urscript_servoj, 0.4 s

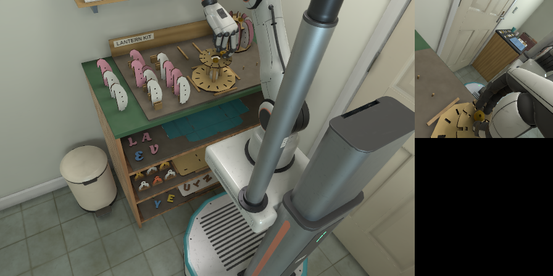R joints 5 34 78 -58 128 114, 565 -114 1012, 1 1 -100, -96 -28 -1, 25, tips 21 43 176, 34 90 178, 9 89 178, -14 57 89, -31 57 80. Torso joints 533. Base. Camera -336 526 1699, 55 -37 -75, -49 -87 7
servoj([0.0932, 0.6000, 1.3566, -1.0175, 2.2327, 1.9878])
rq_move(208)
set_thumb([0.021, 0.043, 0.176])
set_index([0.034, 0.090, 0.178])
set_middle([0.009, 0.089, 0.178])
set_ring([-0.014, 0.057, 0.089])
set_little([-0.031, 0.057, 0.080])
set_torso([0.533])
set_base([0.000, 0.000, 0.0000])

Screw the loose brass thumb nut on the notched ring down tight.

servoj([-0.0139, 0.4091, 1.6486, -1.0821, 1.8000, 1.7593])
set_index([0.033, 0.090, 0.178])
set_ring([-0.014, 0.057, 0.093])
set_little([-0.031, 0.057, 0.083])
set_base([0.000, 0.000, 0.0001])
